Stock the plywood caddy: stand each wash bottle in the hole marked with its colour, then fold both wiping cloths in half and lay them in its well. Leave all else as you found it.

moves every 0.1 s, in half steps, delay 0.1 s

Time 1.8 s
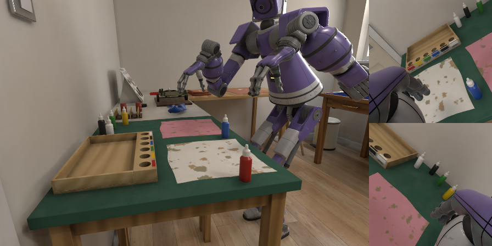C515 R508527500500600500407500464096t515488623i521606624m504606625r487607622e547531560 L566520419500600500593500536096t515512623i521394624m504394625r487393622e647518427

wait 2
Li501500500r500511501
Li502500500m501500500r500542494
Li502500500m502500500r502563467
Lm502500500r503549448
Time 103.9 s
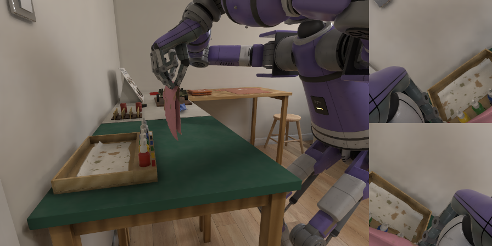C515 R482509420495600499402495482000t516530624i523544624m506543624r489543556e517487496 L490509373495600499598505517000t516469623i522456623m506458623r490457556e563481320

R487498495499500504500 L486498497499498506500
R475498493498500508500 L473498495498500510500
R463496493498500512500 L461496492498502512500
R449494490497500518500 L449494488497500516500
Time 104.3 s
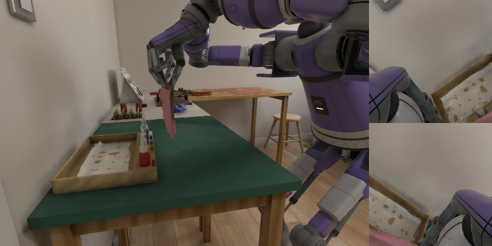C515 R477508419489599498402489482000t516530624i523544624m506543624r489543556e516488495 L485508372490599498598510517000t516469623i522456623m506458623r490457556e562481321

R437492488496500522500 L440492486496500520500e490500510
R432492485496500522500 L433494487496500522500
R434492485496500522500e496504489 L433492487495500524500
R443494487496500520500e498500491 L441494487496500520500
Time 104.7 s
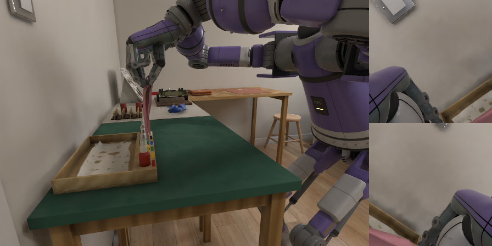C515 R462507416475597495405475483000t516530624i523544624m506543624r489543556e515489492 L470506369475597495595525517000t516469623i522456623m506458623r490457556e559482324

R453496491497500518500 L453496489499500516500
R467506494498500512500 L467506494500500512500
R478520496498500508500 L478520496498500508500
R488538498 L488538498499500506500
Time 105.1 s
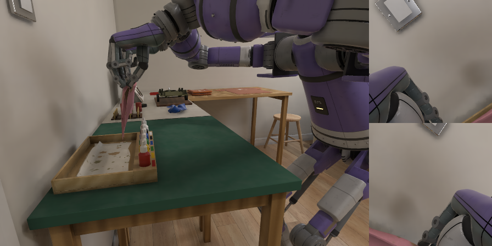C515 R454508414466594494407466483000t516530624i523544624m506543624r489543556e515491491 L462508367467594494593533517000t516469623i522456623m506458623r490457556e558485325

R494554499 L494554499
R498564500 L498564500
R498568500 L498568500
R496566501e505526507 L498568500e503528496
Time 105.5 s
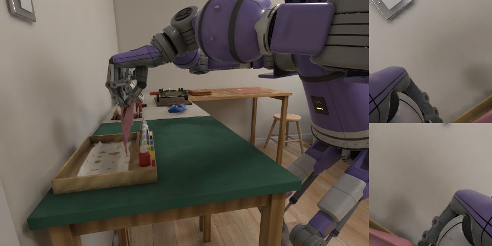C515 R453520414466594494408465483000t516530624i523544624m506543624r489543556e516498492 L461520367466594494592534517000t516469623i522456623m506458623r490457556e558492325

R494562501e503520505 L496562499
R488554498 L488552498
R480544496 L478546496
R469534494 L469536494
